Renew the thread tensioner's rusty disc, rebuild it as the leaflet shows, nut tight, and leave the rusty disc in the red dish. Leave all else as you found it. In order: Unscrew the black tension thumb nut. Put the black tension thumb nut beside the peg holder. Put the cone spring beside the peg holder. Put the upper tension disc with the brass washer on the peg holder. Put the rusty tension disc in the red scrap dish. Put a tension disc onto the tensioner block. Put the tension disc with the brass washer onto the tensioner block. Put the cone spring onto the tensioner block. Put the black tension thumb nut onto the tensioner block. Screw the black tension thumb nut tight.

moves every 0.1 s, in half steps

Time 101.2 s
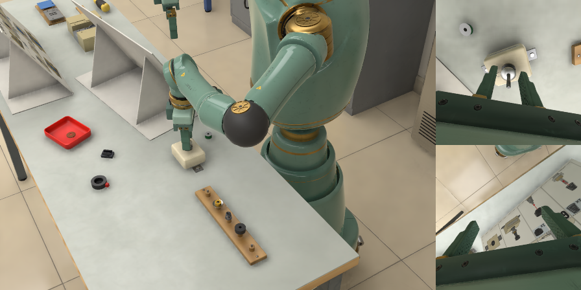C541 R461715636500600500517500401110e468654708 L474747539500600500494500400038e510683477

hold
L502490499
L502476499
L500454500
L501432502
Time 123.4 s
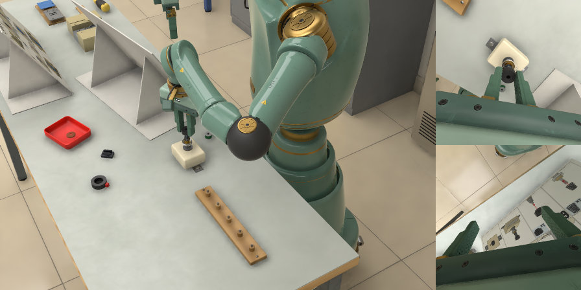C541 R461715636500600500516500401110e468653708 L474738539500600499423500563022e512693478

L503502503500610500500
L503502503500610500500
L503502501503610501500e507532508
L504502501503612501500
L504502501501612502500
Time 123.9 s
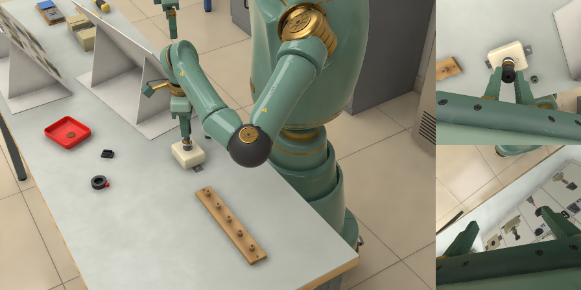C541 R461715636500600500516500401110e468653708 L474738539500600500516500599022e512700480

L504502501500610500500e504532511
L504502501500610500500
L504502499500610500500e504518507
L504502499500610500500e503504501
L504502499500610500500
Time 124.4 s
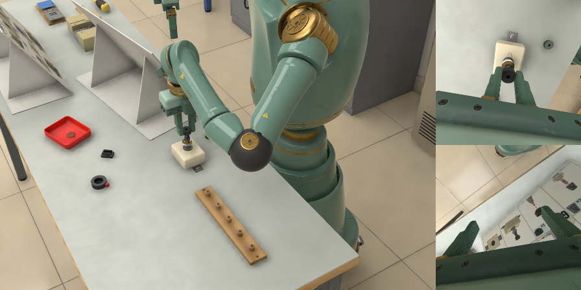C541 R461715636500600500516500401110e468653708 L474738539500600500593500536022e513705483

L504502499500602500500
L504502499500564500500
hold
L501502497500504500500
hold
hold
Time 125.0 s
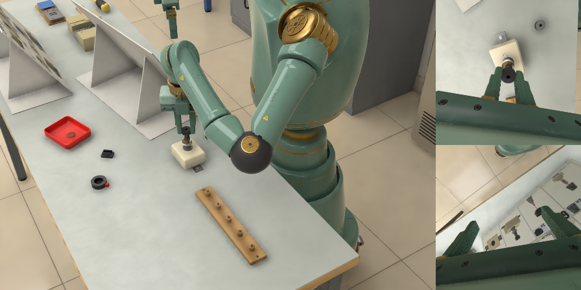C541 R461715636500600500517500401110e468653708 L474738539500600500600500498022e513708484

L501502497500500500515
L501502497500500500513
L502500499
hold
L503498501500492500500
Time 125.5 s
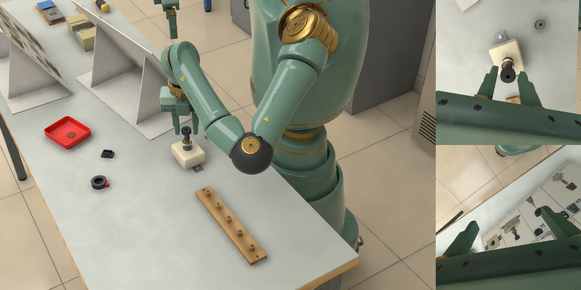C541 R461715636500600500517500401110e468653708 L474738539500600500600500498035e513708484

L502498499500454500500
L500498500500414500500
L500500500500394500500
L500500500500392500500e499476490
L500498500502392499500
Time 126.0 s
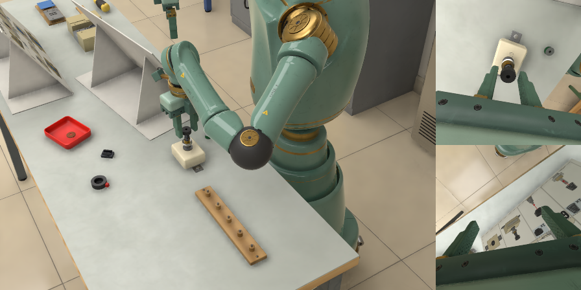C541 R461715636500600500517500401110e468653708 L474738539500600499574501567035e513702481

L501498502502390499500
L502498499500392500500
L502498499499392498500
L500498500500392500500e496482495
L500500500500392500500
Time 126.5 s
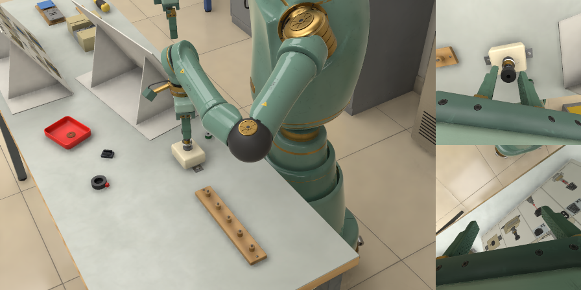C541 R461715636500600500517500401110e468653708 L474738539500600500478500598035e512695479

L501500502502392499500
L501498502502390499500
L502498499499392498500
L502500499499392498500
L500500500500390500500
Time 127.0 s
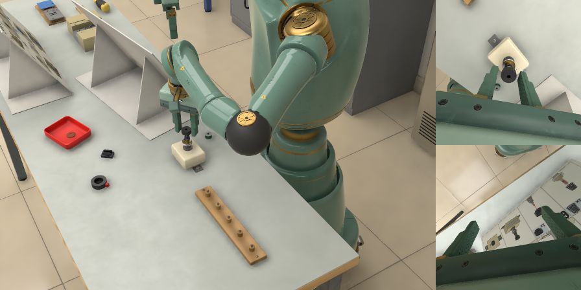C541 R461715636500600500517500401110e468653708 L474738539500600500405500530035e511688477

L500498500500392500500
L502498499502392499500
L502498499501392497500e501490497
L501498502499392498500
L501500502500392500500
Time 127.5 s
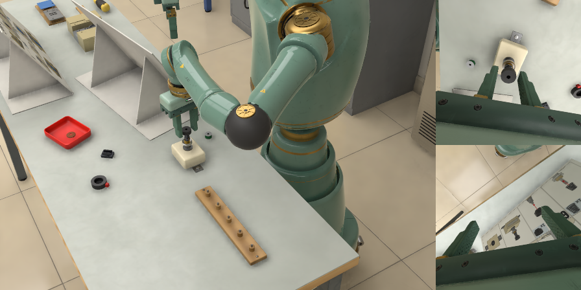C541 R461715636500600500517500401110e468653708 L474738539500600500426500433035e511684477

L501500502500392500500
L502500499500392500500
L502498499502392499500
L500498500502390499500
L500498500499390498500
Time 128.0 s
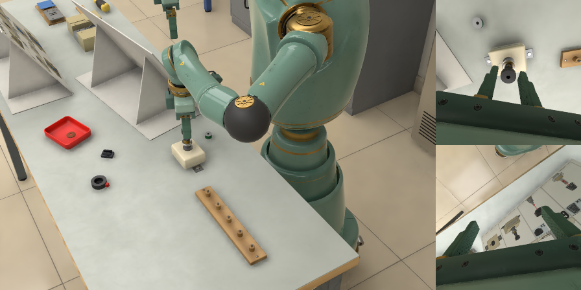C541 R461715636500600500517500401110e468653708 L474738539500600500511500401035e510679477

L500500500499400498500
L501500502500438500500
hold
L502498499
L502498499500500500465
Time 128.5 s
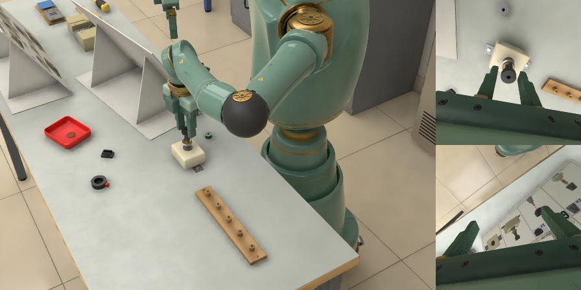C541 R461715636500600500517500401110e468653708 L474738539500600500565500424035e510676477

hold
hold
hold
L500500500500508500500
L500500500502548499500
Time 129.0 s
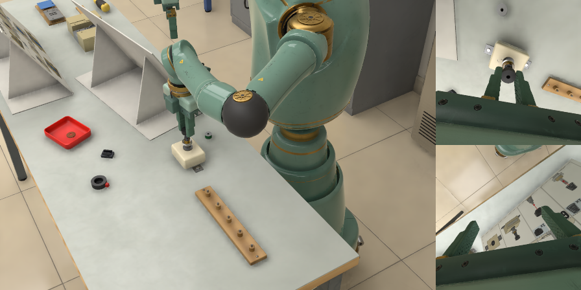C541 R461715636500600500517500401110e468653708 L474738539500600499559499419022e510676477

L500500500501588502500
L500500500501604502500
L500500500500608500500
L501500502500610500500
L501500502501608502500
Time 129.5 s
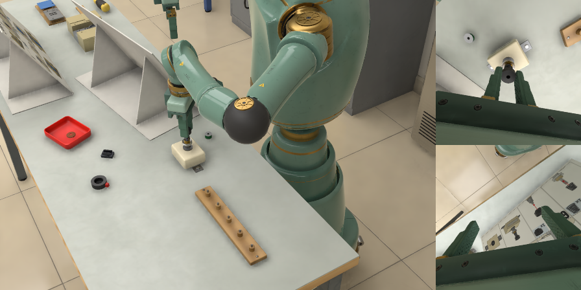C541 R461715636500600500517500401110e468653708 L474738539500600500473500404022e510680477

L501500502501608502500e504524501
L501500502500610500500
L501500502500610500500
L501500502501608502500
L501500502501608502500
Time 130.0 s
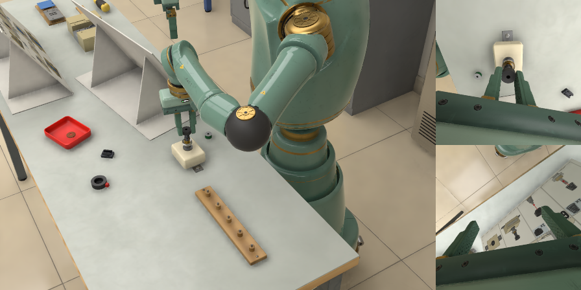C541 R461715636500600500517500401110e468653708 L474738539500600500401500485022e511686477

L503498501501610502500
L503498501501608502500
L503498501501608502500e503526503
L503498501501608502500
L503498501501610502500
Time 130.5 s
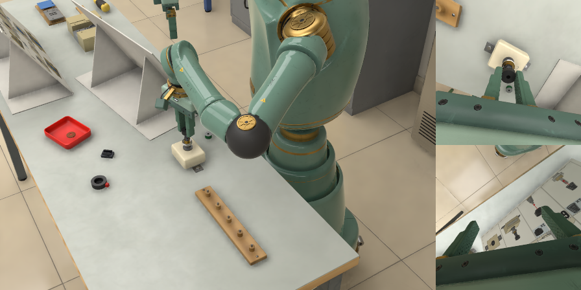C541 R460715636500600500517500401110e468654708 L474738539500600500438500578022e511691478

L503498501501610502500
L503498501500608500500
L503498501500608500500
L503498501500608500500e504528507
L503498501501608502500
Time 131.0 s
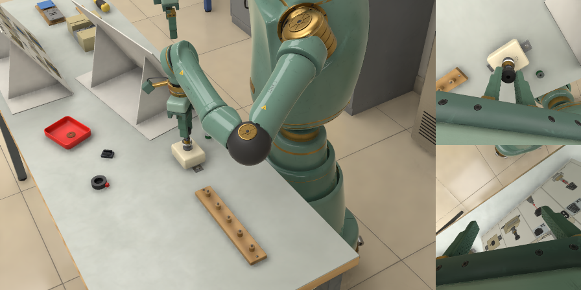C541 R461715636500600500517500401110e468653708 L474738539500600500537500593022e512698480

L504498501501608502500
L504498499500610500500
L504498499500610500500e504530511
L502498499500608500500
L502498499500600500500
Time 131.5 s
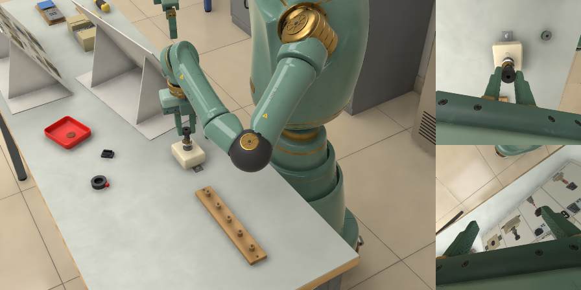C541 R461715636500600500517500401110e468653708 L474738539500600500599500515022e513705483

L502498499501562502500
hold
L502498499500504500500
L502498499500500500500
L502498499500498500514
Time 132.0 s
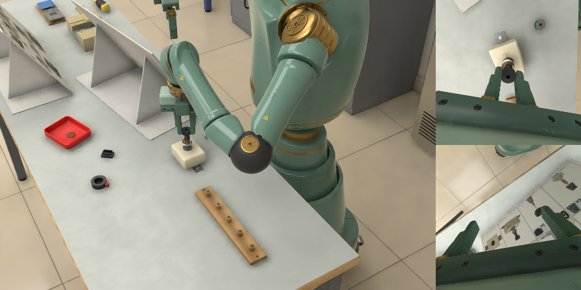C541 R461715636500600500517500401110e468653708 L474738539500600500600500497022e513707483

L502498499500498500513
hold
hold
L502500499500492500500
L502500499500454500500
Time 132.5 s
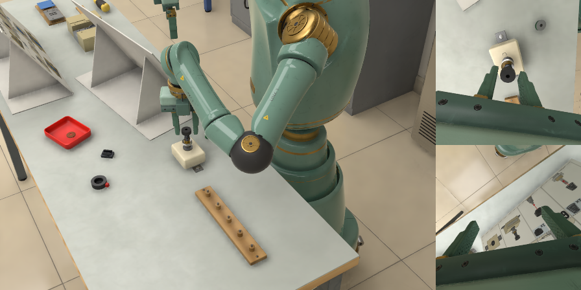C541 R461715636500600500517500401110e468653708 L474738539500600500600500500035e513707483

L500498500500412500500
L500498500500394500500e497476490
L500498500500392500500
L501500502500392500500
L501498502500392500500
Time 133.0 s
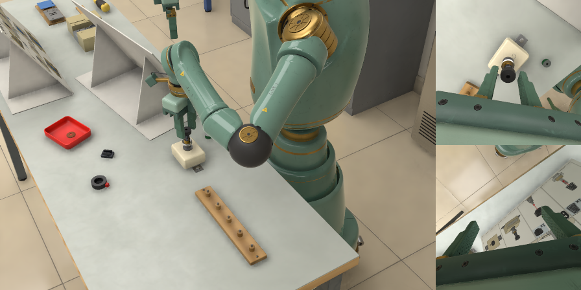C541 R461715636500600500517500401110e468653708 L474738539500600500550500587035e512700480

L502498499502390499500
L502498499502390499500e500482494
L500500500499392498500
L501500502499392498500
L500498500500392500500
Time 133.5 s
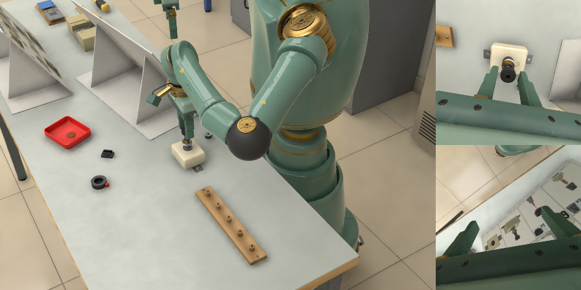C541 R461715636500600500517500401110e468654708 L474738539500600500449500586035e512693478

L502498499500392500500
L502498499500392500500
L500498500500392500500
L500498500500392500500
L500500500499392498500e497488499
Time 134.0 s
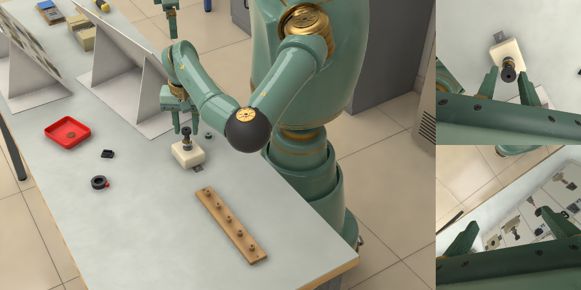C541 R461715636500600500517500401110e468654708 L474738539500600500400500500035e511687477

L503500501501390497500
L500498500502390499500
L500498500500392500500
L503498501500392500500
L503498501500392500500
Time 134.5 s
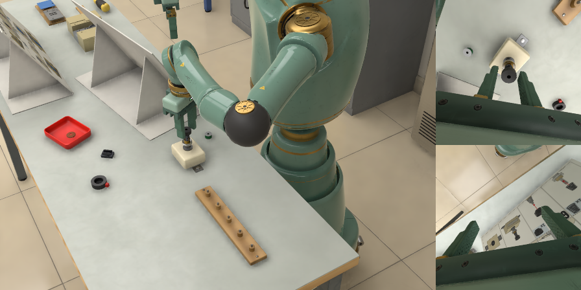C541 R461715636500600500517500401110e468653708 L474738539500600500451500413035e511682477

L500500500500392500500
L500500500502392499500
L500498500501392497500
L500498500501392497500
L501498502500400500500
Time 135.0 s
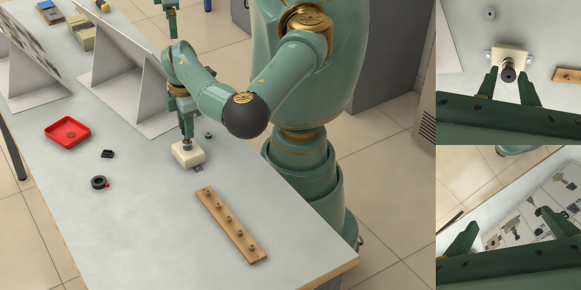C541 R461715636500600500517500401110e468653708 L474738539500600500550500413035e510677477

L502498499500438500500
L502500499500478500500
hold
L501498502500502500465
hold
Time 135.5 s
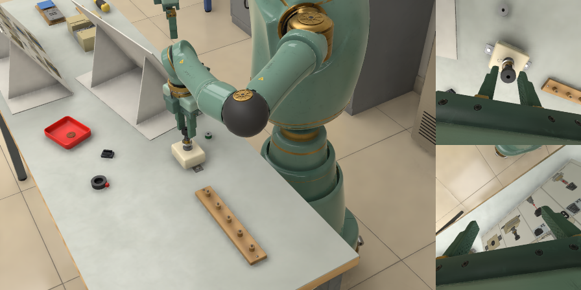C541 R461715636500600500517500401110e468653708 L474738539500600500564500424023e510676477

hold
hold
L500500500500508500500
L500500500500546500500
L500500500501586502500
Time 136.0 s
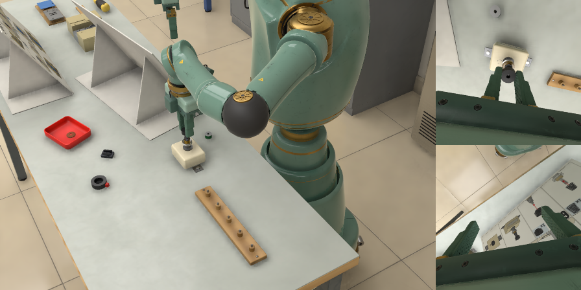C541 R461715636500600500517500401110e468653708 L474738539500600500544500410023e510677477

L500500500501604502500e506526498
L501500502500610500500
L501500502500610500500
L501500502501608502500
L501500502501608502500
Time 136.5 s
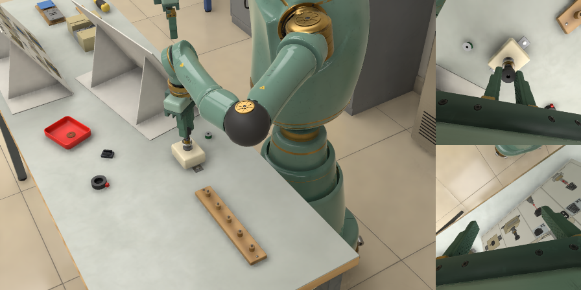C541 R461715636500600500517500401110e468653708 L474738539500600500444500417023e511682477

L501500502500608500500
L501500502500608500500
L501500502501610502500
L501498502501610502500
L503498501501608502500
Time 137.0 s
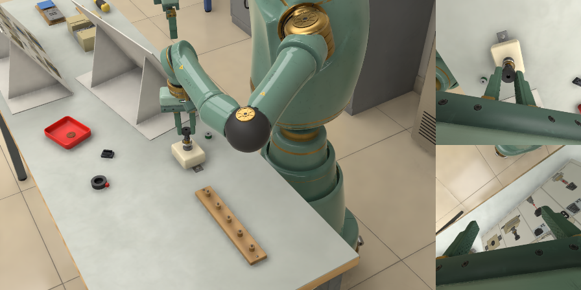C541 R461715636500600500517500401110e468653708 L474738539501600500400501507022e511686477

L503498501501608502500
L503498501501608502500
L503498501501608502500e505526503
L503498501501610502500
L503498501503610501500
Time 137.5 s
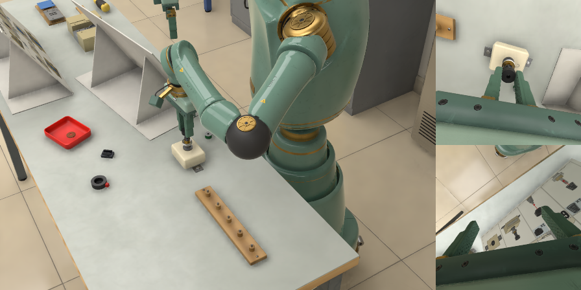C541 R461715636500600500516500401110e468653708 L474738539500600499447501585022e511692478

L503498501503608501500
L503498501501608502500
L503498501501608502500
L503498501500608500500e504530507
L503498501500610500500
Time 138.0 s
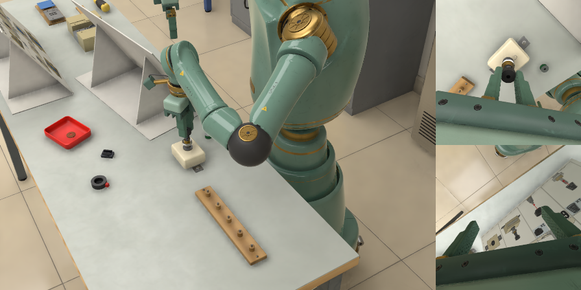C541 R461715636500600500517500401110e468653708 L474738539500600500555500583022e512699480

L503498501500610500500
L502498499500608500500
L502498499501608502500
L502498499501600502500e505532511
L502498499500562500500
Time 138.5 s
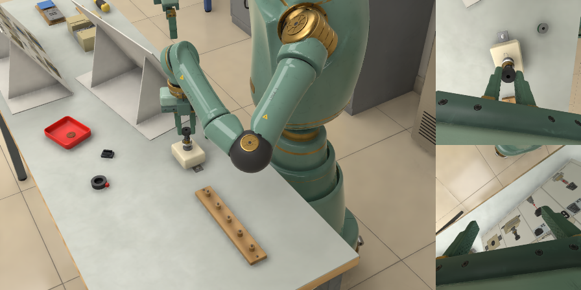C541 R461715636500600500516500401110e468653708 L474738539500600500600500501022e513706483

hold
hold
L502498499500500500500
hold
L502498499500500500514
L502498499500498500512
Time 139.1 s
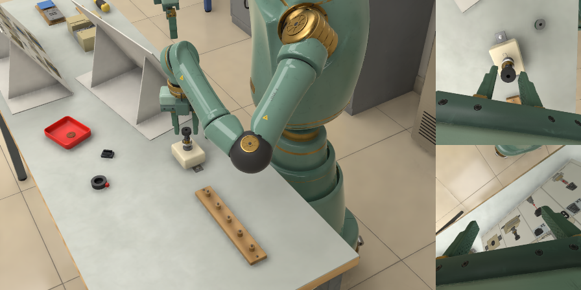C541 R461715636500600500517500401110e468653708 L474738539500600500600500497036e513707483

hold
hold
L502500499500492500500
L502500499500454500500
L500498500500414500500
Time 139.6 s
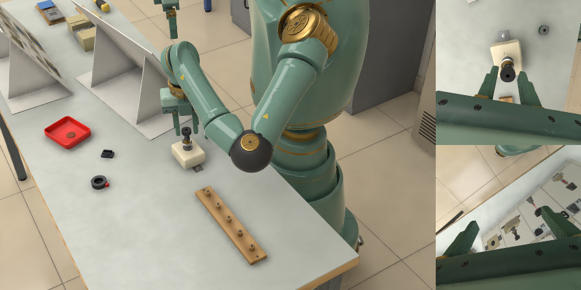C541 R461715636500600500517500401110e468653708 L474738539500600500598500522034e513705482

L501498502500396500500
L500498500500392500500e499476490
L500498500500390500500
L500498500500390500500
L500498500500392500500
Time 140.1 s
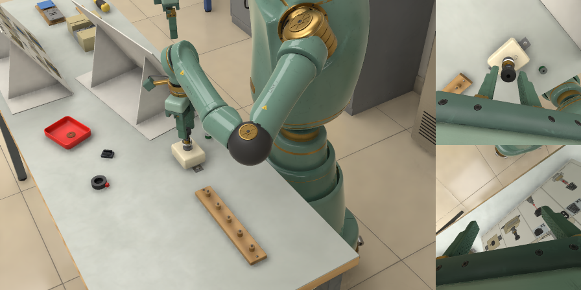C541 R461715636500600500517500401110e468653708 L474738539500600500530500595034e512698480

L503500501500392500500
L502500499500392500500e501484496
L500498500500392500500
L501498502502392499500
L500498500500392500500
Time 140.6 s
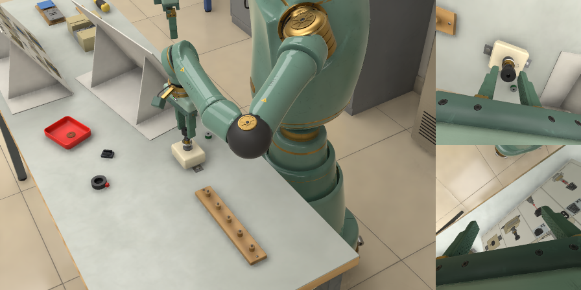C541 R461715636500600500517500401110e468653708 L474738539500600500433500574034e512692478

L502498499499392498500
L502498499500392500500
L500500500500390500500
L500500500502390499500
L500498500502392499500
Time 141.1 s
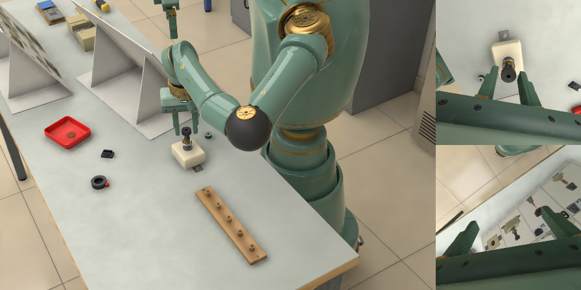C541 R461715636500600500517500401110e468653708 L474738539500600500402500478034e511686477

L503498501499392498500e496486499
L503498501499392498500
L500500500500392500500
L500500500500392500500
L500498500502392499500
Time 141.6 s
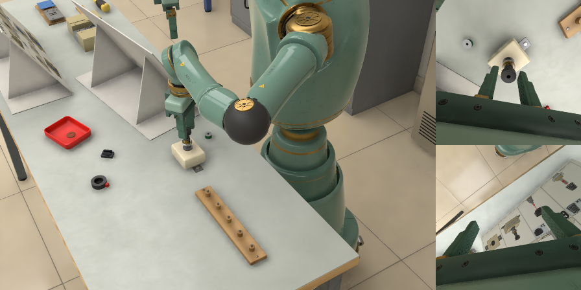C541 R461715636500600500517500401110e468653708 L474738539500600500469500405034e510681477

L500498500502392499500
L502498499500390500500
L503498501499392498500
L501500502502400499500
L500500500500438500500
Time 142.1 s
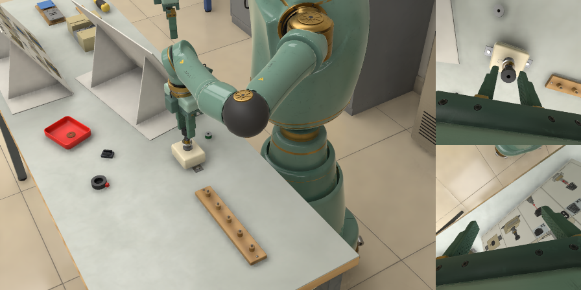C541 R461715636500600500517500401110e468653708 L474738539500600500562500421034e510676477

L502498499500478500500
hold
L500500500500502500465
L500500500
L500500500500500500500
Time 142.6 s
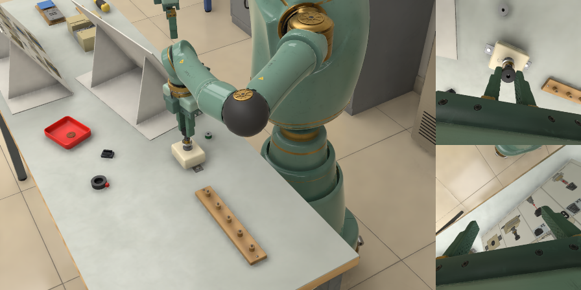C541 R461715636500600500517500401110e468653708 L474738539500600500564500424023e510676477

hold
L500500500500508500500
L500500500500546500500
L502500499500588500500
L503500501501606502500e503524501
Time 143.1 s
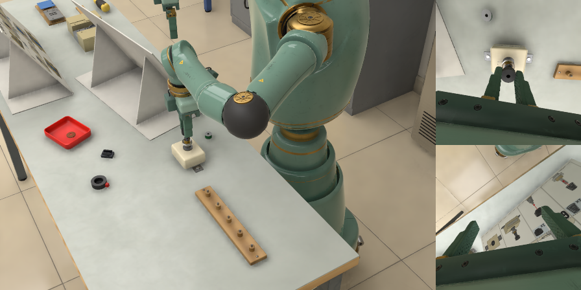C541 R461715636500600500517500401110e468653708 L474738539500600500534500406023e510677477

L503500501501608502500
L501498502500608500500
L501498502500610500500
L501498502501610502500
L503498501501608502500
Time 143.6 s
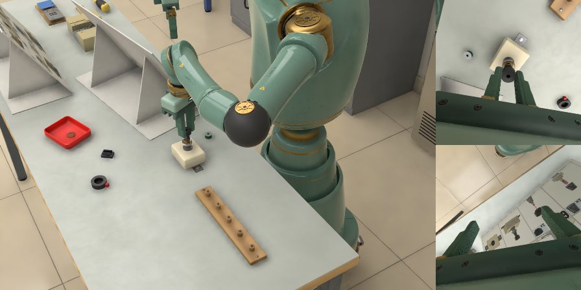C541 R461715636500600500517500401110e468653708 L474738539500600500428500430023e511682477

L503498501501608502500
L503498501501608502500
L503498501501610502500
L503498501501610502500
L503498501501608502500e502524506
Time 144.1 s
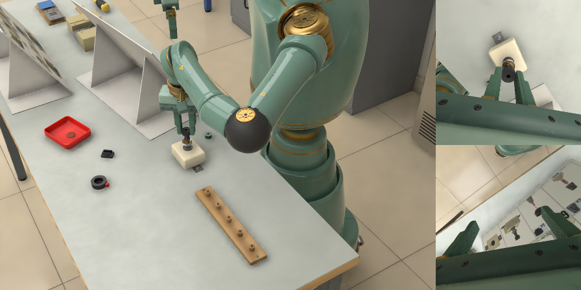C541 R461715636500600500516500401110e468653708 L474738539501600500404501527022e511687477

L503498501501608502500
L503498501501608502500
L503498501501608502500
L503498501501610502500
L503498501501610502500
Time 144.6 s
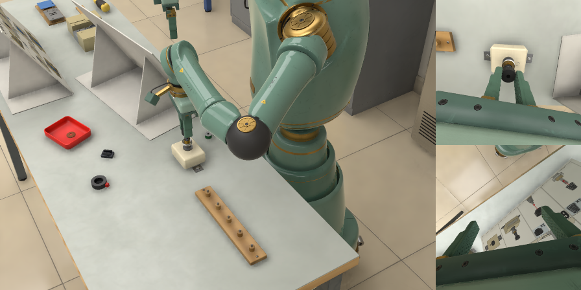C541 R461715636500600500517500401110e468653708 L474738539500600499475501597022e512693478

L503498501501608502500
L503498501501608502500e504530507
L503498501500608500500
L503498501500610500500
L503498501501610502500
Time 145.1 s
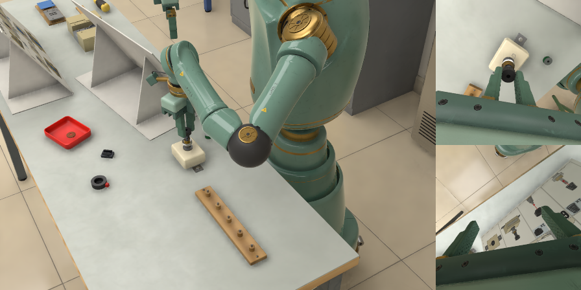C541 R461715636500600500517500401110e468653708 L474738539500600499572500570022e512700480

L502498499503608501500
L502498499500608500500e505532511
L502498499500600500500
L502498499500562500500
hold
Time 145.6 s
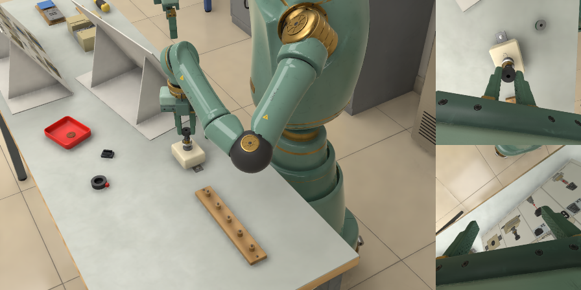C541 R461715636500600500516500401110e468653708 L474738539500600500600500497022e513706483

hold
L502498499500500500500
hold
L502498499501500502515
L502498499501500502512
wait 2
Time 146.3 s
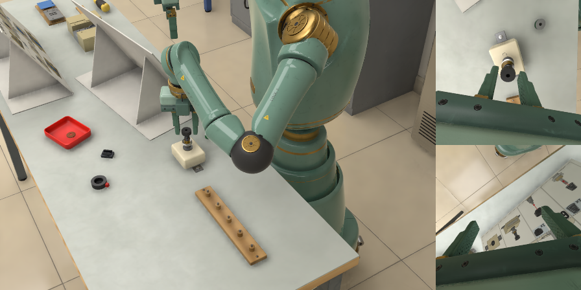C541 R461715636500600500517500401110e468653708 L474738539500600500600500497034e513707483

L501500502500492500500
L501498502499452498500
L502498499499412498500
L502498499500394500500e500476487
L500498500500392500500
